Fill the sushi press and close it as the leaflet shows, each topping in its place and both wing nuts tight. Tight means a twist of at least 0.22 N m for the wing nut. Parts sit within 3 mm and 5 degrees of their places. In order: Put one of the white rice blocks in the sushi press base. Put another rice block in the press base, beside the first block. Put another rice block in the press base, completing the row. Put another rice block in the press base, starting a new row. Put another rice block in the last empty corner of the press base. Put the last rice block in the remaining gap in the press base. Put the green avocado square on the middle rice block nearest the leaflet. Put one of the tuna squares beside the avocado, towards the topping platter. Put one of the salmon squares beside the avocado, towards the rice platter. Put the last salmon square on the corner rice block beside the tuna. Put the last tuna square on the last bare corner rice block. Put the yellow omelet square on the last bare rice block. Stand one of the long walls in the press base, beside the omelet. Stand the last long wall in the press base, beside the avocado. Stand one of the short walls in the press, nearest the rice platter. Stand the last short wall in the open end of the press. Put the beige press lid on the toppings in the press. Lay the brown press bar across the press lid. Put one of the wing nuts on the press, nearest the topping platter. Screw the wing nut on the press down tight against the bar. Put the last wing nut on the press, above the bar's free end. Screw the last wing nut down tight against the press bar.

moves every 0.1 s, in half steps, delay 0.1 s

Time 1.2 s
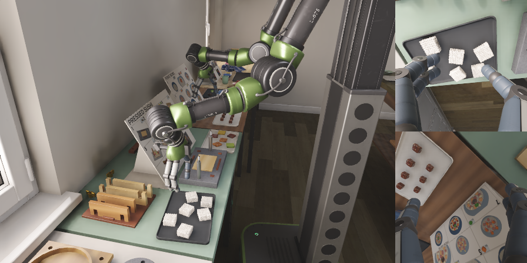C524 R520612638500600504416502446126t500425646i512574647m488574647e582553586 L494634443506600497533501594061t500539646i512461647m488461647e562549453

R686466567504472498500 L595554441504400512500t500497500i500503500m500503500
R686468567505466496500 L571540457502420513500t500495500i500505500m500505500
R671472562502448492500 L545528472499444509500t500494499i500504500m500504500
R643478550501424487500 L525518485499468506500t500485497i500511498m500511498
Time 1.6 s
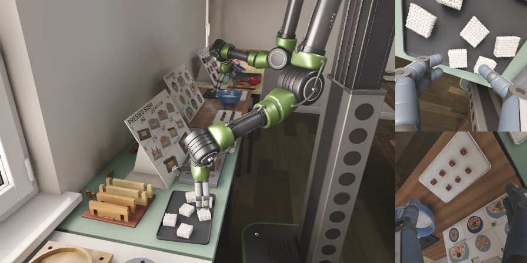C524 R549608649500600505428503431126t500425646i512574647m488574647e601556577 L507642435501600501485499599052t500535646i512465647m488465647e579554455

R630484540498412487500 L509512494t500496499i500503499m500503499
R637488532495414492500 Lt500504501i500499500m500499500
R639488526494432499500 Li500496501m500496501
R625490518493456503500 L503500499t500505501
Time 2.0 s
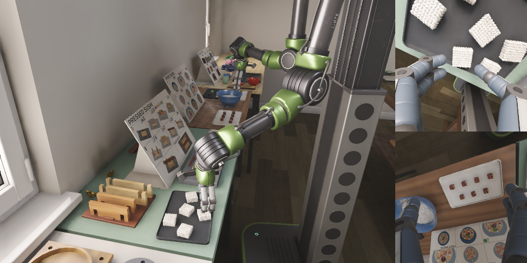C524 R570606655503600502466503406126t500425646i512574647m488574647e610555565 L507643434500600500478500598047t500533645i512468646m488468646e581555456

R591492511496476507500
R554496507
hold
hold
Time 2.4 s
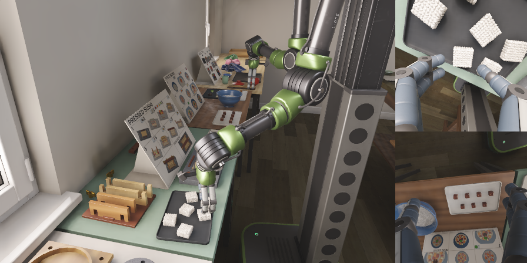C524 R581605656500600500476500403126t500425646i512574647m488574647e610555560 L508643434500600500479500598050t500534645i512467646m488467646e581555456

hold
hold
R503498499
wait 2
R504498500 L504498500
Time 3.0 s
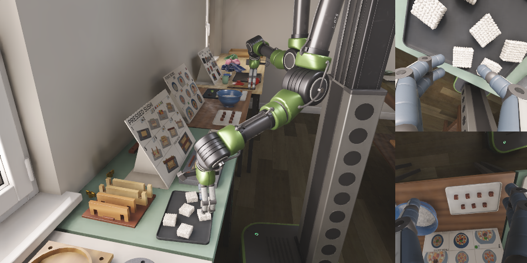C524 R582605656500600500476500403126t500425646i512574647m488574647e610555560 L508643434500600500479500598050t500534645i512467646m488467646e581555456

hold
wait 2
L502518504500498500500
L501538505500496500500
L501552505
